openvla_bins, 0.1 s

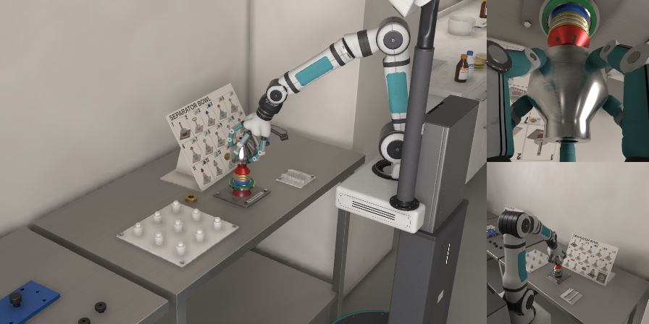R 2 -42 2271, -44 76 49, -83 -13 -55, 78, tips 0 -47 146, 44 -14 146, 28 39 146, -27 37 146, -47 -15 146. Base. Camera 2007, 1 -90 -44

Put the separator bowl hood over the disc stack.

128 136 132 128 128 128 102 128 128 128 128 128 128 128 128 128 128 128 128 128 128 128 128 128 128
